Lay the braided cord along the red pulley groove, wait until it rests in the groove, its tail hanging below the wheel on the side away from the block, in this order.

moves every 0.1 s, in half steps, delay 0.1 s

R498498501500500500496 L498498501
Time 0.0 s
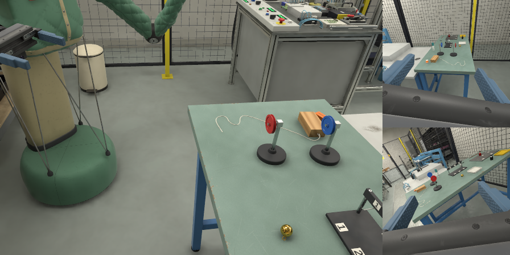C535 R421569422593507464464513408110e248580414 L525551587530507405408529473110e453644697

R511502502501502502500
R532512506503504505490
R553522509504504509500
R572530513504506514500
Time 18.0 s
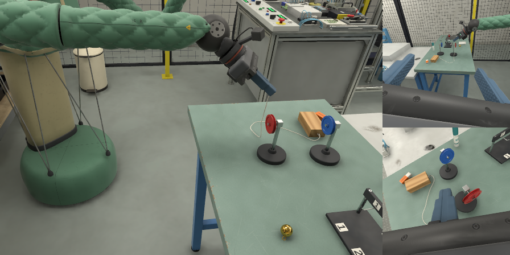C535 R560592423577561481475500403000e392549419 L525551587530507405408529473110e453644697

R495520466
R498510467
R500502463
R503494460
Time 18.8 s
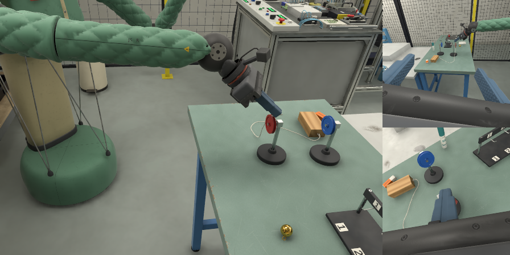C535 R562597406577561481475500403000e392553420 L525551587530507405408529473110e453644697

R503530453
R501550472
R499562488e524538522
R496568501
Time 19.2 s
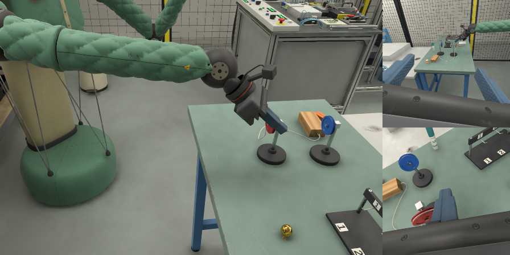C535 R563603396577562481476500403000e395558422 L525551587530507405408529473110e453644697

R495560504
R495554506
R495544506
R495522504
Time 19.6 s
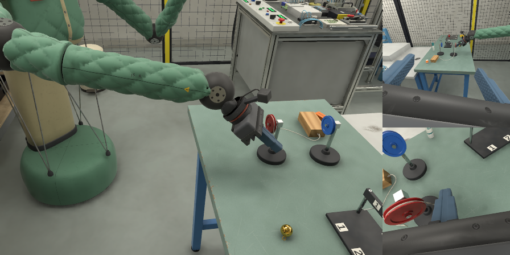C535 R563617396577561481475500403000e396565423 L525551587530507405408529473110e453644697

hold
hold
hold
hold
hold
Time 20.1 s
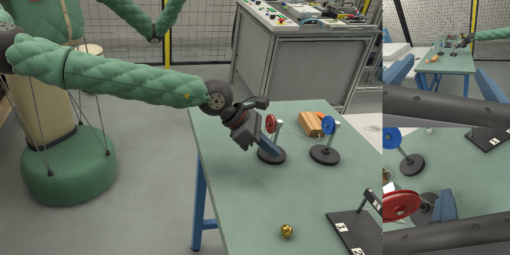C535 R563621397577561481475500403000e396566424 L525551587530507405408529473110e453644697

R497498502500500500514
hold
R496496501
hold
hold
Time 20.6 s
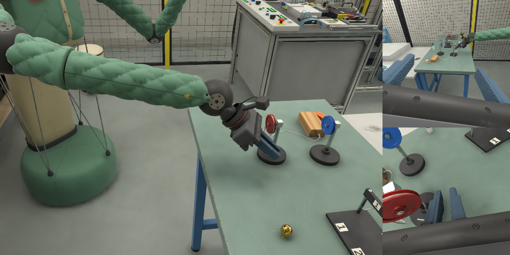C535 R563621397576561481475500403014e396566424 L525551587530507405408529473110e453644697

R493494488
R490492470
R488490459
R487490462
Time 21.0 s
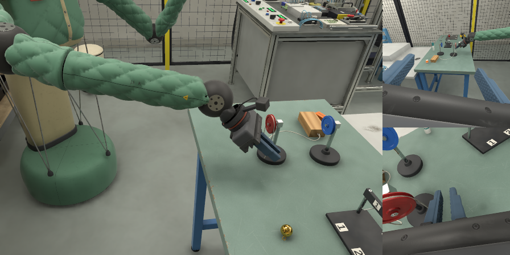C535 R562620394576561481475500403014e396567424 L525551587530507405408529473110e453644697

R491492477
hold
hold
hold
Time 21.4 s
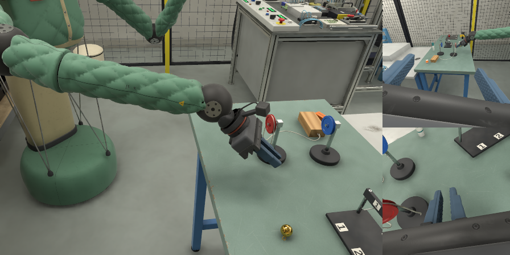C535 R561620388576561481475500403014e395567423 L525551587530507405408529473110e453644697

hold
hold
R494494502
hold
hold
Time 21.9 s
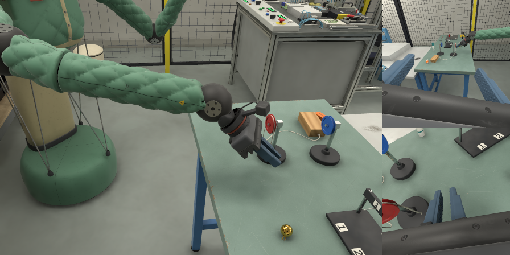C535 R561619389577561481475500403014e395567423 L525551587530507405408529473110e453644697

hold
R480480493500500500519
R462460486500500500540e477482482
R442440475500500500540
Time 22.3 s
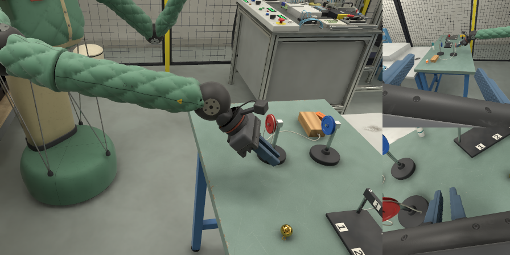C535 R559617387576562481475500403014e394566422 L525551587530507405408529473110e453644697

R435430473500500500540
R431428471500500500540
R435428473500500500540
R446444477501500502529
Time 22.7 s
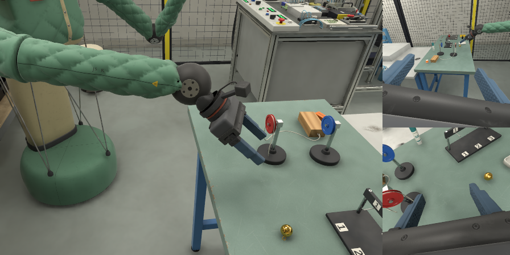C535 R548605383577561480475500403081e380558412 L525551587530507405408529473110e453644697

R461458484
R480478493
hold
hold
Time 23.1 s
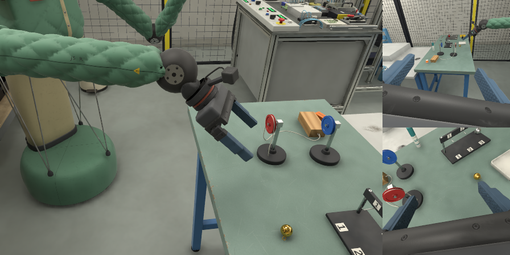C535 R540597379576562481475500403110e372555408 L525551587530507405408529473110e453644697

hold
L496496501
R496496501
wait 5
R497498500
hold
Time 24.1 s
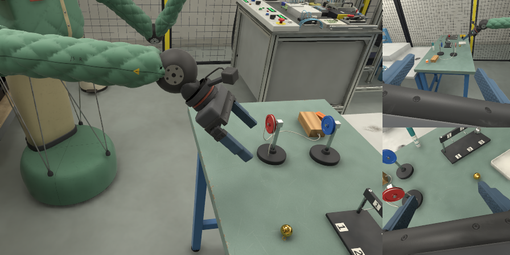C535 R540597379576562481475500403110e372555408 L525551587530507405408529473110e453645697

hold
hold
hold
hold
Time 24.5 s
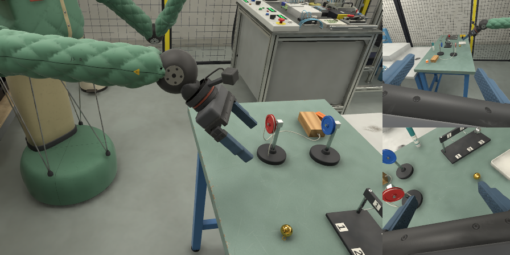C535 R540597379576562481475500403110e372555408 L525551587530507405408529473110e453645697

hold
hold
hold
hold
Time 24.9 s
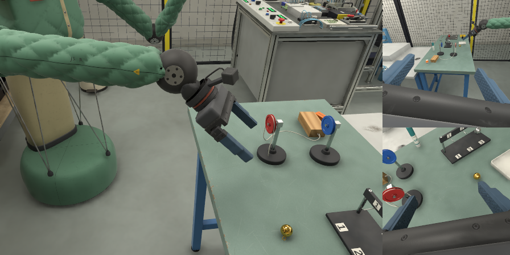C535 R540597379576562481475500403110e372555408 L525551587530507405408529473110e453645697

hold
hold
hold
hold
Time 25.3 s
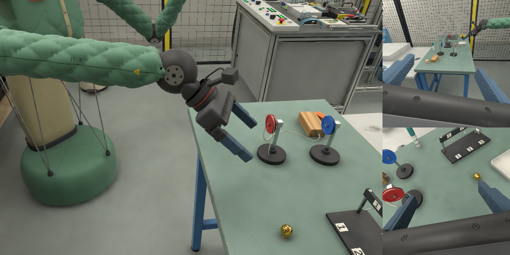C535 R540597379576562481475500403110e372555408 L525551587530507405408529473110e453645697

hold
hold
hold
hold
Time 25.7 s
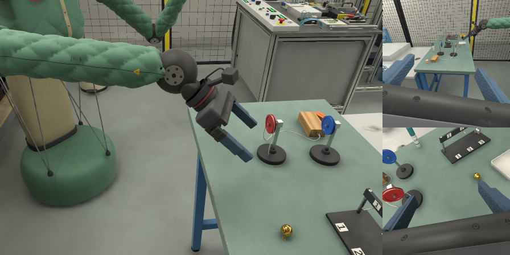C535 R540597379576562481475500403110e372555408 L525551587530507405408529473110e453645697

done
